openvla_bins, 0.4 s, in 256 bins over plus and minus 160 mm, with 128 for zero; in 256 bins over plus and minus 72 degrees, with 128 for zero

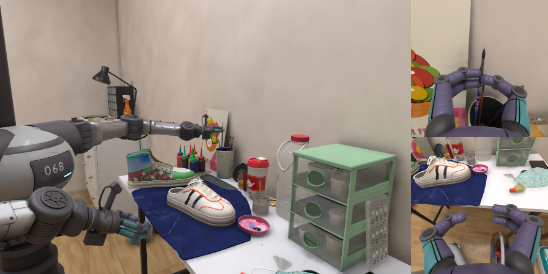R -120 168 504, 69 30 66, 65 14 -75, 30, tips 0 -21 84, 8 20 85, -8 20 85. L 77 -32 1154, 90 -4 43, 44 13 -89, 0, tips 0 7 85, 8 -4 85, -8 -5 84. Camera 388, 0 -98 -18

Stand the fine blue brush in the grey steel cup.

128 128 128 128 128 128 92 128 128 128 128 128 128 128 128 128 128 160 134 128 128 128 0 128 128 128 128 128 128 128 128 128
